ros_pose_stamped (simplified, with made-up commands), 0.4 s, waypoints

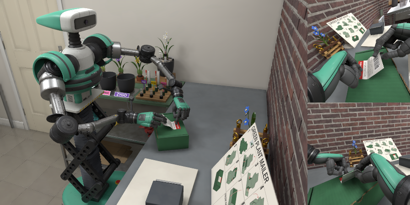R 511 -33 974, 71 52 -48, 70 -48 53, 0, tips 15 40 123, 23 50 125, 6 51 125, -10 43 56, -22 42 50. L 565 20 942, -7 -36 -93, -70 68 -22, 0, tips 21 -44 80, 17 -46 124, 6 -43 74, -10 -41 66, -22 -39 60. Base. Camera 869 -1102 1650, -32 83 -45, 94 34 -4
right_pose: {position: {x: 0.5108, y: -0.0326, z: 0.9738}, orientation: {x: 0.690, y: 0.512, z: 0.512, w: 0.003}}
right_gripper: {position: 0.0000}
right_thumb: {thumb_x: 0.0147, thumb_y: 0.0405, thumb_z: 0.1235}
right_index: {index_x: 0.0234, index_y: 0.0504, index_z: 0.1248}
right_middle: {middle_x: 0.0062, middle_y: 0.0509, middle_z: 0.1249}
right_ring: {ring_x: -0.0101, ring_y: 0.0433, ring_z: 0.0558}
right_little: {little_x: -0.0217, little_y: 0.0419, little_z: 0.0504}
left_pose: {position: {x: 0.5646, y: 0.0199, z: 0.9420}, orientation: {x: 0.368, y: -0.911, z: 0.159, w: 0.101}}
left_gripper: {position: 0.0000}
left_thumb: {thumb_x: 0.0210, thumb_y: -0.0438, thumb_z: 0.0803}
left_index: {index_x: 0.0174, index_y: -0.0464, index_z: 0.1241}
left_middle: {middle_x: 0.0059, middle_y: -0.0434, middle_z: 0.0744}
left_ring: {ring_x: -0.0100, ring_y: -0.0406, ring_z: 0.0657}
left_little: {little_x: -0.0221, little_y: -0.0392, little_z: 0.0601}
base: {forward: 0.0000, left: 0.0000, turn_left: 0.000}

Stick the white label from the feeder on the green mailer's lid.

right_pose: {position: {x: 0.5106, y: -0.0326, z: 0.9743}, orientation: {x: 0.689, y: 0.513, z: 0.512, w: 0.002}}
right_thumb: {thumb_x: 0.0176, thumb_y: 0.0505, thumb_z: 0.1194}
right_index: {index_x: 0.0214, index_y: 0.0429, index_z: 0.1213}
right_middle: {middle_x: 0.0057, middle_y: 0.0464, middle_z: 0.1224}
right_ring: {ring_x: -0.0098, ring_y: 0.0431, ring_z: 0.0565}
right_little: {little_x: -0.0212, little_y: 0.0419, little_z: 0.0503}
left_pose: {position: {x: 0.5641, y: 0.0213, z: 0.9385}, orientation: {x: 0.370, y: -0.910, z: 0.154, w: 0.103}}
left_thumb: {thumb_x: 0.0214, thumb_y: -0.0446, thumb_z: 0.0805}
left_index: {index_x: 0.0164, index_y: -0.0494, index_z: 0.1250}
left_middle: {middle_x: 0.0058, middle_y: -0.0433, middle_z: 0.0743}
left_ring: {ring_x: -0.0100, ring_y: -0.0406, ring_z: 0.0656}
left_little: {little_x: -0.0223, little_y: -0.0384, little_z: 0.0608}
base: {forward: -0.0004, left: 0.0002, turn_left: 0.000}
